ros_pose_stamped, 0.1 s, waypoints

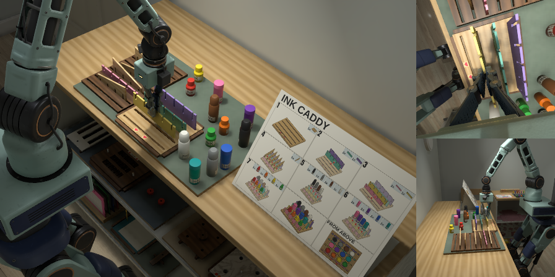R 414 55 889, 0 5 -100, 100 1 0, 4. Base. Camera -274 -828 1910, 51 48 -71, 72 -69 5
pose: {position: {x: 0.4141, y: 0.0550, z: 0.8892}, orientation: {x: -0.705, y: -0.709, z: -0.017, w: 0.019}}
gripper: {position: 0.0041}
base: {forward: 0.0000, left: 0.0000, turn_left: 0.000}

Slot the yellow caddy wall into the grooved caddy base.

pose: {position: {x: 0.4139, y: 0.0547, z: 0.8842}, orientation: {x: -0.705, y: -0.709, z: -0.017, w: 0.016}}
gripper: {position: 0.0000}
base: {forward: -0.0001, left: 0.0000, turn_left: 0.000}
